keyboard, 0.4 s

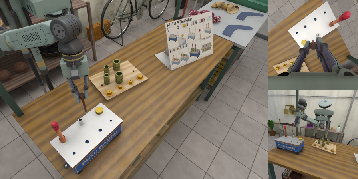R -164 512 413, 7 97 -25, -96 0 -27, 20. Base. Camera 781, 5 75 66, 100 -7 0

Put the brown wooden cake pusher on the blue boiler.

> a7 r1 s15 x6
